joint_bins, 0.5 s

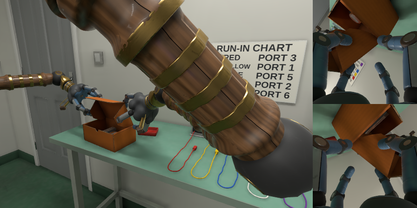R joints 66 48 -104 114 68 -40 -33, 631 3 142, 33 79 -52, 8 53 85, 83, tips 0 -50 179, 51 0 179, -1 52 179, -51 0 179. L joints 74 53 -91 92 109 -67 -83, 660 236 145, 13 -85 -51, 5 52 -85, 82, tips 0 51 179, 51 0 179, -1 -51 179, -51 0 179. Torso joints 407. Base. Camera -36 -491 416, 85 46 -25, 47 -88 0

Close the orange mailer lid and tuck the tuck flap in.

155 122 99 138 93 160 101 96 128 131 127 123 128 127 128 123 127 134 127 127 156 103 123 139 117 138 77 106 128 128 128 128 128 128 129 128 128 128 128 128 128 128 128 128
